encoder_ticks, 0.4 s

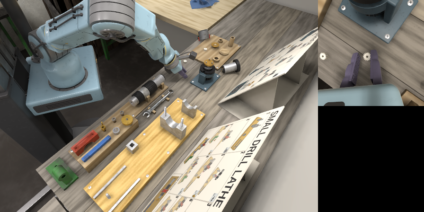R joints 55 57 52 128 57 -50 127, 550 -134 17, 58 -14 -80, -24 -97 -1, 23. Torso joints 494. Base. Camera 254 -739 636, 17 60 -78, 95 -30 -2
2676,2691,2637,3508,2697,1481,3494,23,494,0,0,2048

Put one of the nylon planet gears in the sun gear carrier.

2677,2696,2639,3505,2697,1477,3492,23,494,0,0,2048
